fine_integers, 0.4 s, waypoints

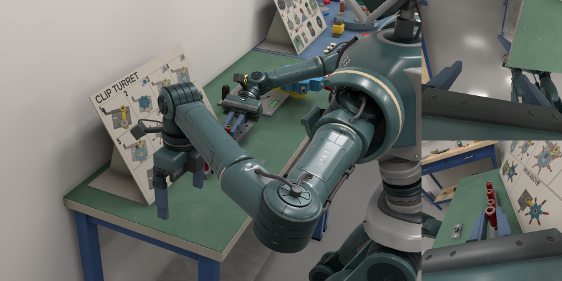R 461 -45 68, -7 94 -33, 100 8 0, 18. L 301 418 181, 1 0 -100, 0 -100 0, 110. Base. Camera -195 1113 798, 46 -74 -50, -85 -53 1
46114,-4474,6800,-13835,-14928,-9871,1812,30134,41766,18075,31394,10,126,11000,0,0,0

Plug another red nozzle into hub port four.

46273,-10268,11229,-17341,-16476,-7233,0,30155,41745,18087,31417,22,9,11000,-16,81,0
